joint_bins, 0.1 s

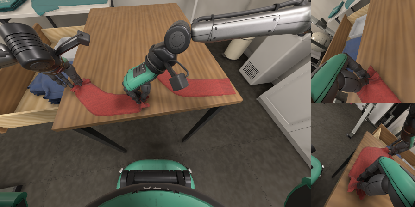R joints 119 33 -107 117 114 -42 -26, 382 55 867, -1 0 -100, -14 99 0, 0, tips 15 39 125, 22 52 126, 3 47 125, -13 47 122, -28 49 109. L joints 97 77 -86 134 51 -94 97, 464 300 865, 1 -1 -100, -74 -67 0, 0, tips 16 -41 124, 23 -51 126, 8 -50 126, -13 -47 122, -28 -49 109. Torso joints 162. Base. Head 0 46. Camera 177 0 1185, 51 0 -86, 0 -100 0

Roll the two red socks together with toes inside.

134 128 128 128 135 127 127 1 128 128 128 128 128 128 128 128 128 128 128 128 128 128 128 132 128 131 128 133 125 125 0 128 128 128 128 128 128 128 128 128 128 128 128 128 128 128 128 128 128 128 128 128
